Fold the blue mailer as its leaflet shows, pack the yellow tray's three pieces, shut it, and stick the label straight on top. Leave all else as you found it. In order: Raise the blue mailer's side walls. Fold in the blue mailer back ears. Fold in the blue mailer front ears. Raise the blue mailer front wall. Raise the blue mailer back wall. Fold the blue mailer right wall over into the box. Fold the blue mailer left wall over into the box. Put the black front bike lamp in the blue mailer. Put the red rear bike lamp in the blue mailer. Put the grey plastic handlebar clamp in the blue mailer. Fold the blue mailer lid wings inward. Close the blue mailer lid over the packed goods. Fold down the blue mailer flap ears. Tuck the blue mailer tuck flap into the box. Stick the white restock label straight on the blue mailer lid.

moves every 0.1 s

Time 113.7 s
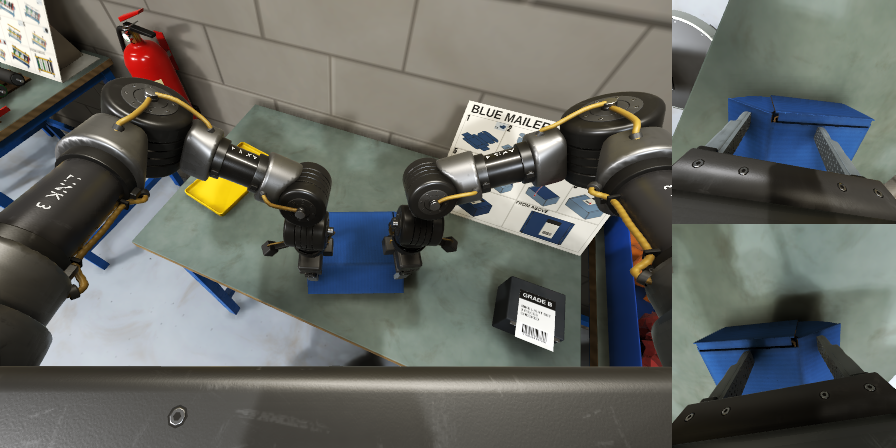C558 R538669331499598521509521403088e592571326 L489669330501597522504478597088e439569330 E500558

R499510506516500500500 L500509505515501500500
R499510507516499501492 L500510506515501501492
R500510509517499501500 L499509508515501501500
R500510509516499500489 L499509508515501501489
R500508510516499499500 L500508509514502501500
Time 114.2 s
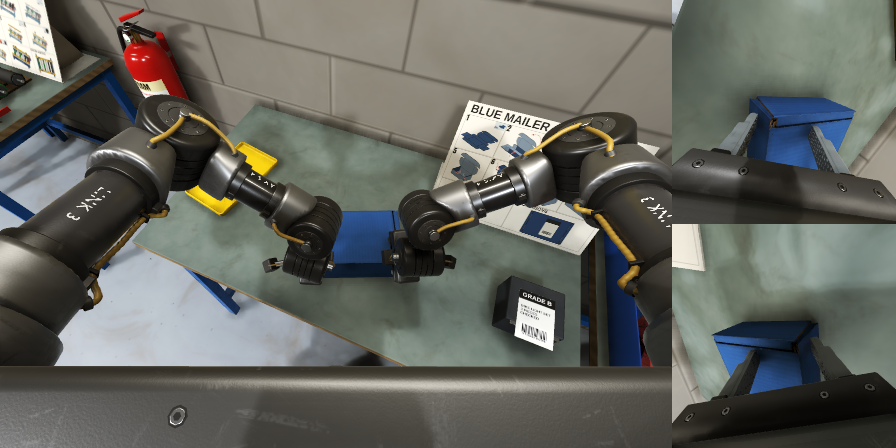C558 R538671334498588548509548413069e589578325 L489671333500587548505452587068e447575328 E500558

R500508508513498499500 L499507507512502502500
R500507507508498499500e496507498 L499506507508502501500
hold
hold
hold
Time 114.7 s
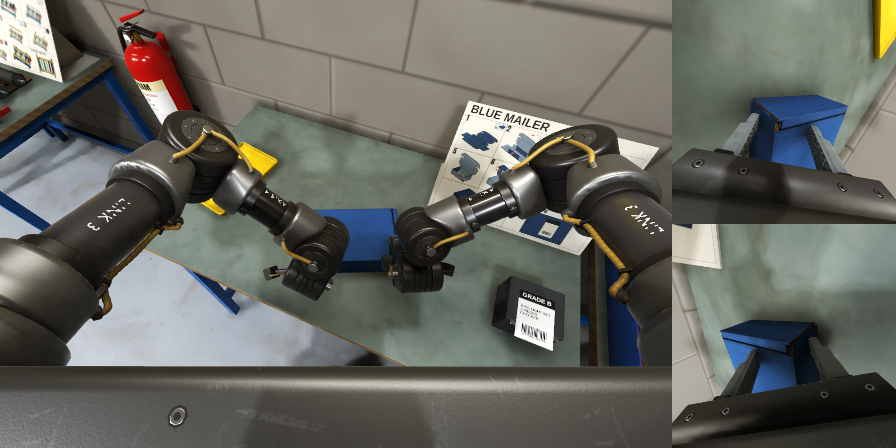C558 R538672336498581558511558419068e588582325 L489672334500581558507442581067e451579327 E500558

R500499500 L500499501
R500493498 L500493498e507494501
R501485497 L499484497e514482503
R502476499498500500488e495483507 L497476499498500501487e509470507
R506471507489502500500e513463509 L491471507488498500500e476458513
